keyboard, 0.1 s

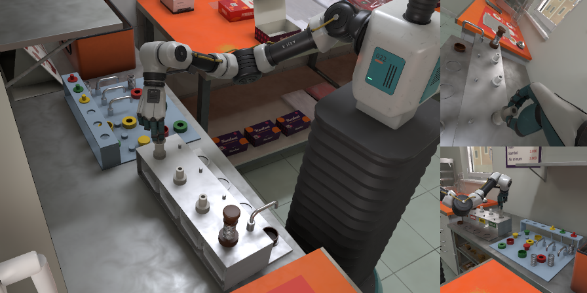R -120 837 978, -1 100 -2, 1 -2 -100, 14, tips 15 33 123, 24 62 125, 7 61 125, -10 43 56, -22 42 51. Base. Camera 1834, 5 67 74, 100 -7 0

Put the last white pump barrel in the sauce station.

> f11 x14
